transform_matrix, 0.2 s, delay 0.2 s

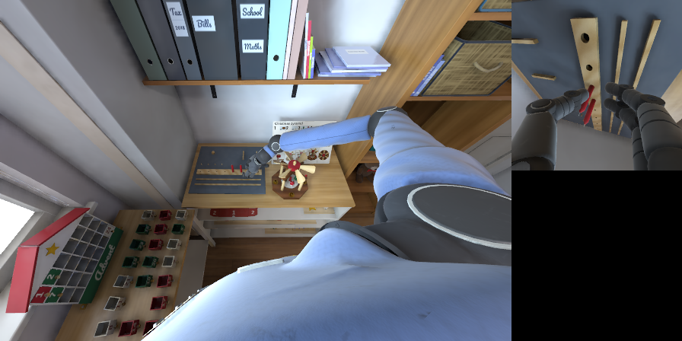R 761 -242 83, 42 27 -87, -83 49 -25, 26, tips 0 -25 177, 15 23 178, -15 24 178. Base. Head -23 53. Camera 126 -37 975, 55 -23 -80, -39 -92 0
matrix: -0.360 -0.834 0.417 0.761 -0.827 0.493 0.271 -0.242 -0.432 -0.247 -0.867 0.083; gripper: 0.026; thumb: 0.000 -0.025 0.177; index: 0.015 0.023 0.178; middle: -0.015 0.024 0.178
base: 0.000 0.000 0.000
head: -0.403 0.926

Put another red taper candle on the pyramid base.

matrix: -0.343 -0.848 0.405 0.785 -0.824 0.478 0.305 -0.241 -0.452 -0.230 -0.862 0.064
head: -0.401 0.925
